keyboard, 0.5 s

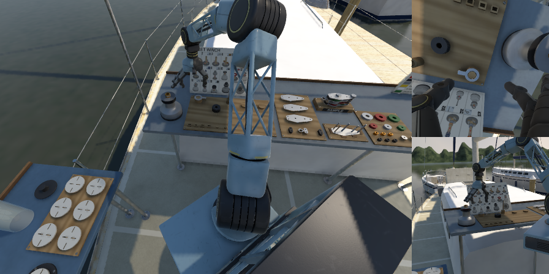R -77 618 883, -3 100 0, -100 -3 -8, 108, tips 0 -68 176, 30 124 158, 0 63 178, -30 119 162. Base. Camera 770, 0 79 61, 100 0 0

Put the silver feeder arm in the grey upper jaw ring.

> d33 f72 w20 e9 x2 thumb 0 1 0 ring 0 -1 2
